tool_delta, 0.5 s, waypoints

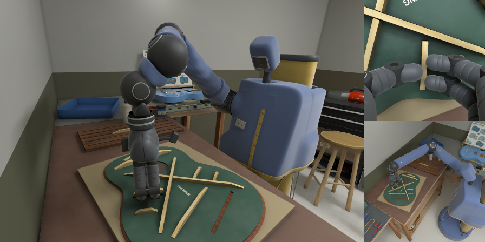R -74 343 430, 7 100 -2, 19 -3 -98, 2, tips 0 -13 158, 15 11 159, -15 11 159. Base. Camera 377, 1 33 94, 100 -3 0

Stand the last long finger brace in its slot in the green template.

R499500509500496500498t500508496i500494497m500494497 B500500500
